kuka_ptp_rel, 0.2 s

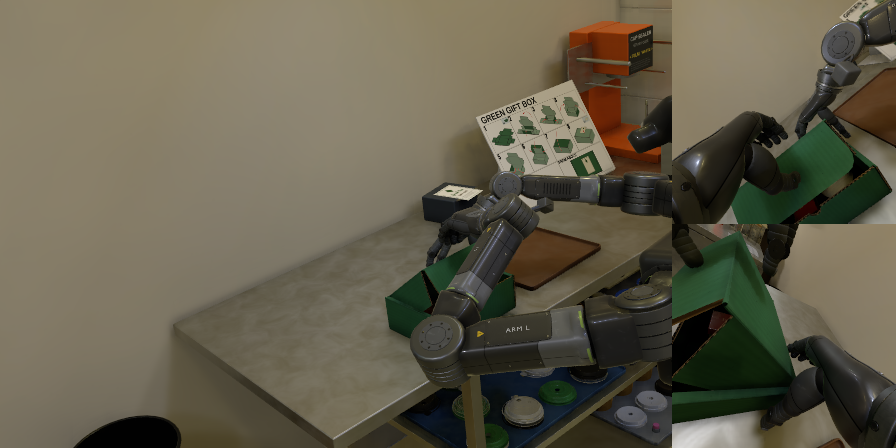R joints 90 23 -73 67 96 -54 -18, 648 -12 60, 1 22 -98, 54 82 19, 96, tips 15 -12 123, 21 107 124, 4 106 125, -13 106 122, -28 102 104. L joints 86 34 -59 122 35 -86 59, 548 64 173, 42 -11 -90, -87 22 -44, 54, tips 15 -13 124, 21 -82 126, 4 -81 125, -12 -82 121, -28 -84 109. Torso joints 180. Base. Camera -475 1245 914, 71 -59 -38, -67 -73 -14

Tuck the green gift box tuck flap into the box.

R: PTP_REL {A1 -0.01, A2 -0.02, A3 0.01, A4 -0.05, A5 0.02, A6 -0.01, A7 -0.04}
L: PTP_REL {A1 -0.29, A2 -0.73, A3 -0.43, A4 -2.45, A5 1.58, A6 0.23, A7 -1.24}
L: GRIP(55.2)
